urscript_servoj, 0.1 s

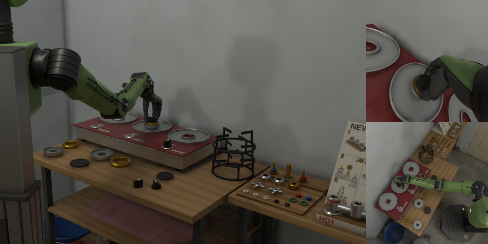R joints 51 15 52 -67 17, 723 -342 925, 1 0 -100, 90 -43 1, 49, tips 15 15 124, 24 78 125, 7 79 126, -10 43 55. Torso joints 726. Base. Camera -1319 -641 1559, 95 7 -30, 8 -100 2
servoj([0.8827, 0.2660, 0.9024, -1.1680, 0.2907])
rq_move(125)
set_thumb([0.015, 0.015, 0.124])
set_index([0.024, 0.078, 0.125])
set_middle([0.007, 0.079, 0.126])
set_ring([-0.010, 0.043, 0.055])
set_torso([0.726])
set_base([0.000, 0.000, 0.0000])

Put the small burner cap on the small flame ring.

servoj([0.8818, 0.2663, 0.9026, -1.1678, 0.2905])
rq_move(115)
set_thumb([0.015, 0.012, 0.124])
set_index([0.024, 0.081, 0.125])
set_middle([0.007, 0.082, 0.125])
set_ring([-0.010, 0.043, 0.056])
set_base([0.000, 0.000, -0.0001])
